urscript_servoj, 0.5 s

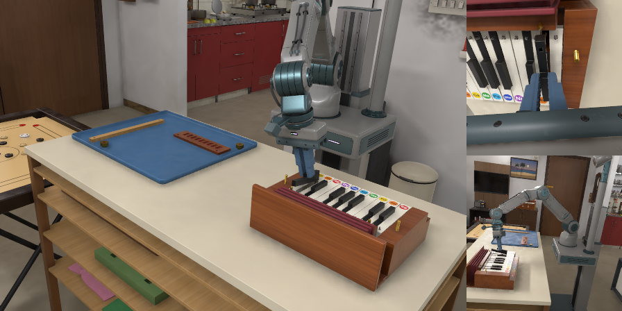R joints -19 45 9 77 8 64 20, 578 289 125, -19 17 -97, 1 -98 -17, 10. Torso joints 522. Base. Camera 1388 765 551, -69 -60 -39, -67 74 4
servoj([-0.3328, 0.7916, 0.1491, 1.3404, 0.1424, 1.1179, 0.3475])
rq_move(232)
set_torso([0.522])
set_base([0.000, 0.000, 0.0000])

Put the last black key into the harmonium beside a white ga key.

servoj([-0.3298, 0.7966, 0.1483, 1.3533, 0.1417, 1.1009, 0.3412])
rq_move(255)
set_base([0.000, 0.000, -0.0002])
